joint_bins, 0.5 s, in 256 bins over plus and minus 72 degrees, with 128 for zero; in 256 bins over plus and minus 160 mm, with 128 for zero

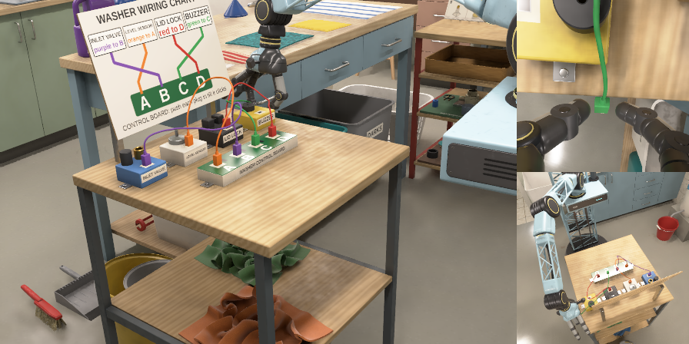R joints 35 72 26 51 -16 61 -16, 900 -325 16, 7 18 -98, 100 -4 6, 28, tips 0 -26 176, 30 124 156, 0 25 178, -30 125 157. Torso joints 568. Base. Camera -129 1140 619, 53 -74 -41, -82 -57 -5

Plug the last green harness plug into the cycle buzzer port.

128 129 128 128 128 127 128 47 128 128 128 128 128 128 128 128 128 128 128 128 128 128 128 128
